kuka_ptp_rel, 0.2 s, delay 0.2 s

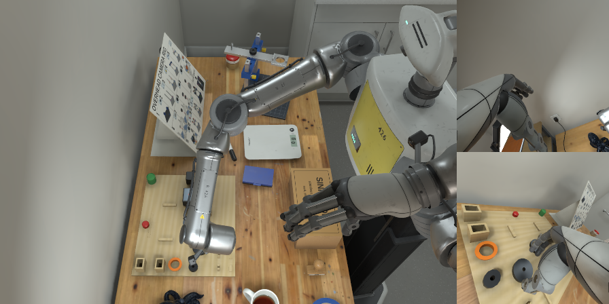R joints 81 6 -100 60 -112 91 -37, 588 30 58, 0 1 -100, 39 -92 0, 59, tips 12 13 134, 26 89 136, 7 89 135, -11 43 72. L joints 63 107 4 133 -87 87 -122, 384 290 658, 49 3 -87, -87 -1 -49, 104, tips 9 10 133, 25 -112 135, 6 -113 135, -11 -113 131. Torso joints 924. Base. Camera 571 541 1229, -9 -58 -81, -99 16 0

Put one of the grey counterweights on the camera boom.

R: PTP_REL {A1 -1.00, A2 -1.04, A3 -0.51, A4 -2.06, A5 -0.48, A6 -0.62, A7 -0.65}
R: GRIP(59.3)
